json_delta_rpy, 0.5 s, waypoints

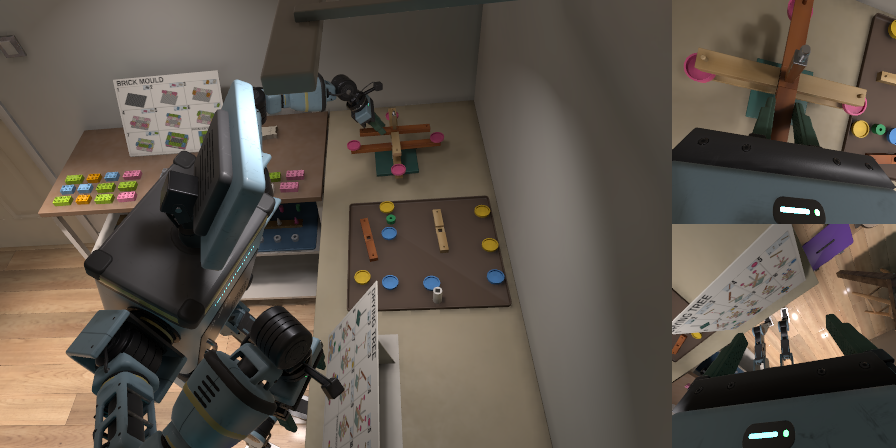R 431 -198 403, 0 0 -100, 0 -100 0, 110. L 191 813 160, 48 22 -85, 40 -92 0, 25. Base. Camera 727 -471 1274, -35 56 -75, 91 39 -12

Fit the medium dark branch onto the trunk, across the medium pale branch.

{"right": {"position": {"x": 0.8, "y": 0.7, "z": 0.8}, "rotation": {"roll": -0.1, "pitch": 0.1, "yaw": 0.0}}, "left": {"position": {"x": 0.0, "y": 0.0, "z": -6.0}, "rotation": {"roll": 0.3, "pitch": -0.8, "yaw": -0.1}, "grip": 0.15}, "base": {"forward": -0.7, "left": -0.3, "turn_left": 0.0}}
